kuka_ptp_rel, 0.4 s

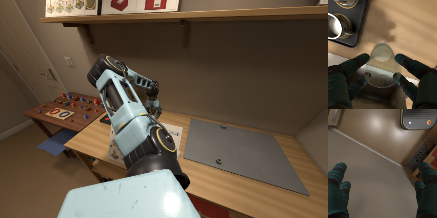R joints 25 128 -16 102 -54 95 90, 330 -477 1208, 0 0 -100, 0 100 0, 112, tips 19 -66 131, 19 66 131, -19 66 131, -19 -66 131. L joints 43 130 -88 90 -56 57 -60, 121 684 972, 0 1 -100, 98 -18 0, 39, tips 19 28 130, 19 -28 130, -19 -27 131, -19 27 130. Torso joints 741. Base. Head 78 36. Camera 69 87 1457, 17 79 -59, 98 -21 0

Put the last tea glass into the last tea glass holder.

R: PTP_REL {A1 -0.08, A2 0.01, A3 0.09, A4 -0.01, A5 0.02, A6 0.00, A7 0.04}
L: PTP_REL {A1 6.03, A2 -1.22, A3 -8.43, A4 -13.52, A5 3.90, A6 3.71, A7 -14.26}
L: GRIP(24.4)
L: SET_ring({ring_x 1.0, ring_y -0.8, ring_z 0.2})
